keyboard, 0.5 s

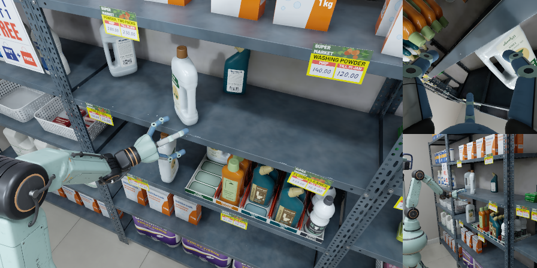R -82 670 701, 82 -1 58, -17 -96 22, 129, tips 0 -71 147, 63 37 146, -63 37 146. Base. Camera 1071, 0 69 72, 100 0 0

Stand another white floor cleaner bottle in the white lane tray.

> a29 r38 w23 k16 e5 l10 x1
